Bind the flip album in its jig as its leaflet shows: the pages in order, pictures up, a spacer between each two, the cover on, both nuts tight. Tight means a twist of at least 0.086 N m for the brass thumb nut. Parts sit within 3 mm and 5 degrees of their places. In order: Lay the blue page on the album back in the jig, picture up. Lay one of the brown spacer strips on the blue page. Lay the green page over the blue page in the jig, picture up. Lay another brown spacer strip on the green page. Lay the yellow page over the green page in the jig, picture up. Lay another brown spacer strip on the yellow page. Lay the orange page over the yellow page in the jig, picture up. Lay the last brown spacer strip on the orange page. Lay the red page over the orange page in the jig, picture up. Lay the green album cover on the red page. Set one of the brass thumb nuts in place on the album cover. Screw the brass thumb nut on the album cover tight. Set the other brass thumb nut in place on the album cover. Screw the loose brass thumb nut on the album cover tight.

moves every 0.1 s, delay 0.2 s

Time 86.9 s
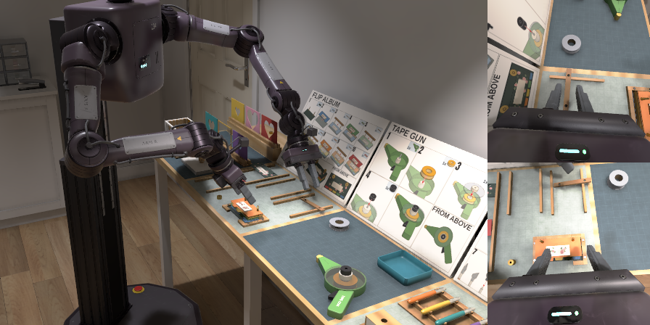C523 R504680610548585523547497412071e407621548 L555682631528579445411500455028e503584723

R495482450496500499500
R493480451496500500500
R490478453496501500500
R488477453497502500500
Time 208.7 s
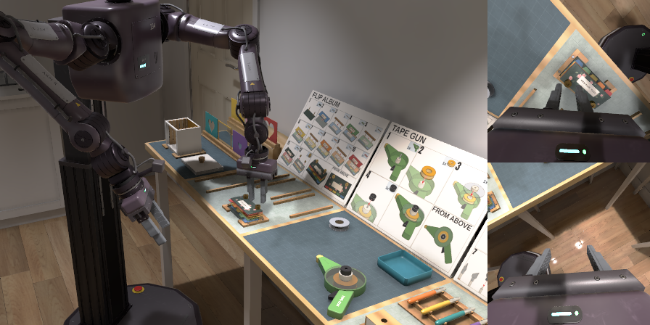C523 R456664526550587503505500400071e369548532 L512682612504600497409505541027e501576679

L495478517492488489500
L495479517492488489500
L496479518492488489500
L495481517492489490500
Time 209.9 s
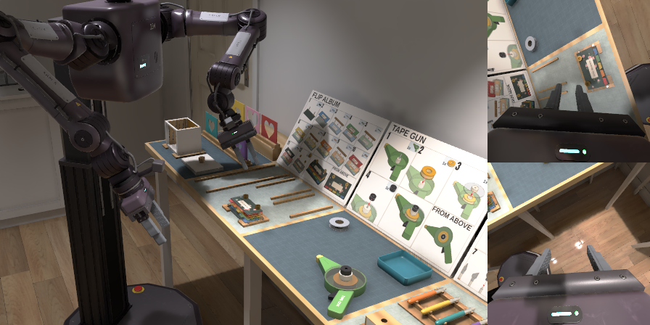C523 R456663526550587502505500400071e369548532 L508662627543588480410543498027e507568702

hold
hold
hold
hold
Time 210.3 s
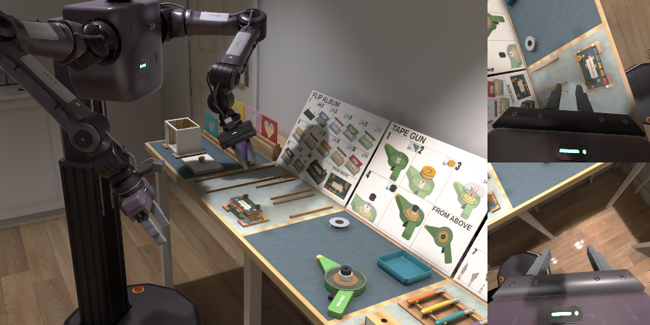C523 R456663526550587502505500400071e369548532 L508662627542588480410543499027e507568702

hold
hold
hold
hold
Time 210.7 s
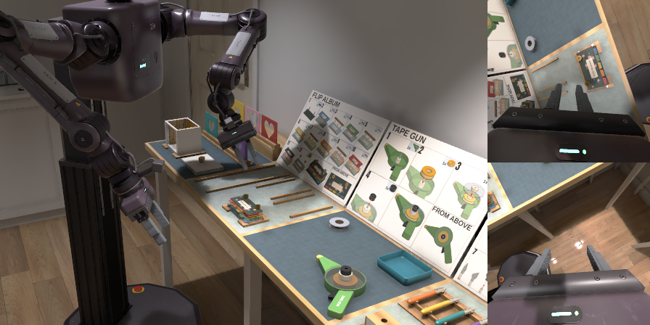C523 R456663526550587502505500400071e369548532 L508662627542588480410543499027e507568702

done
